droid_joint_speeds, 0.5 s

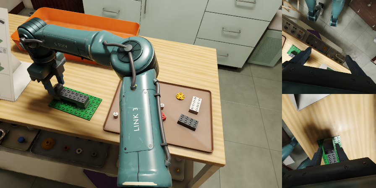R joints 105 11 -110 68 -70 80 -6, 542 -40 64, 0 0 -100, 86 -51 0, 42. L joints 121 39 -88 117 121 -98 81, 332 119 217, 0 0 -100, 0 100 0, 110. Torso joints 269. Base. Camera 57 -202 589, 61 -17 -78, -19 -98 7

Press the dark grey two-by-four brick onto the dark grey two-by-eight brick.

[0.10, 0.09, 0.04, 0.08, 0.04, 0.09, 0.00, 0.61, 0.00, 0.00, 0.00, 0.00, 0.00, 0.00, 0.00, 0.00, 0.000, 0.000, 0.000, 0.000]
